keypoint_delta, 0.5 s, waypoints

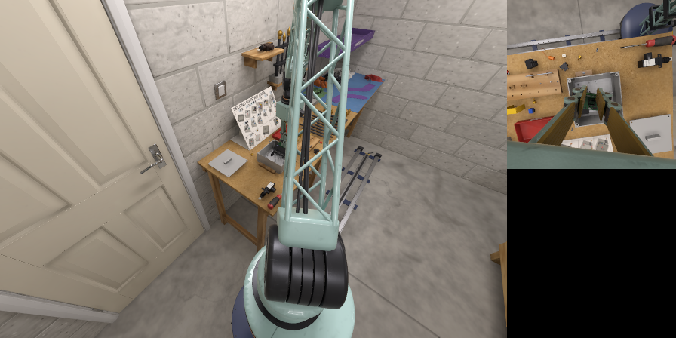R 192 667 838, 4 100 -7, -82 0 -57, 26. Base. Head -51 47. Camera 1652, 0 73 68, 100 0 0

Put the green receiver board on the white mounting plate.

R509582484483500493533501514 B500500500
